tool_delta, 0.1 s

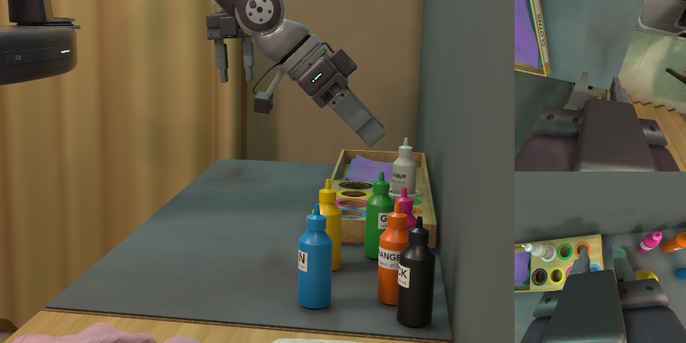R 159 168 1054, 70 71 -7, -11 1 -99, 42. L -39 137 1530, 8 100 -2, -98 8 17, 40. Base. Camera 337, 0 21 98, 100 -1 0

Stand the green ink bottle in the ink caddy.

R491532503496500504500 L500500500500500500500 B500500500
